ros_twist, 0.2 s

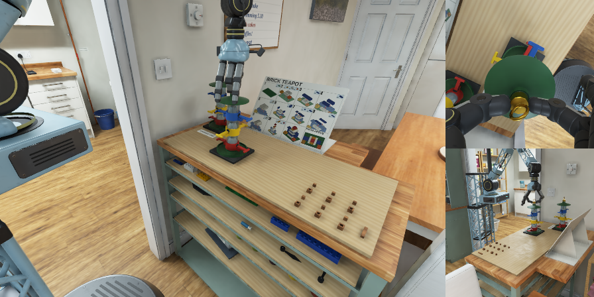R 639 -295 278, 0 -1 -100, -99 -14 0, 20, tips 0 -24 157, 30 95 176, 0 20 160, -30 95 176. Camera -103 -609 471, 79 38 -48, 44 -90 1

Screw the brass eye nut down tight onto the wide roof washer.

twist: {linear: {x: 0.003, y: -0.002, z: 0.000}, angular: {x: 0.01, y: -0.01, z: -0.94}}
gripper: {position: 0.006}
thumb: {thumb_x: 0.000, thumb_y: 0.000, thumb_z: 0.000}
index: {index_x: 0.000, index_y: 0.000, index_z: 0.000}
middle: {middle_x: 0.000, middle_y: 0.000, middle_z: 0.000}
ring: {ring_x: 0.000, ring_y: 0.000, ring_z: 0.000}
